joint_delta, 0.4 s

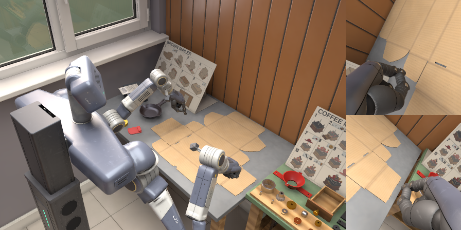R joints 81 53 -51 125 58 -104 14, 387 -341 179, 0 0 -100, 100 0 0, 0, tips 33 78 95, 29 107 124, 5 40 64, -10 38 59, -22 38 55. L joints 9 56 -24 73 23 -94 -16, 618 146 121, -6 21 -98, -85 50 16, 0, tips 33 -78 94, 28 -106 124, 5 -40 64, -10 -38 59, -22 -38 55. Torso joints 447. Base. Camera -393 -818 1175, 57 55 -61, 70 -72 1

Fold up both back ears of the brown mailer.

Rt500500500i500503498m500500500r500500500l500500500 L554548464421569534434500t500500501i500496498m500500500r500500500l500500501 B500500500
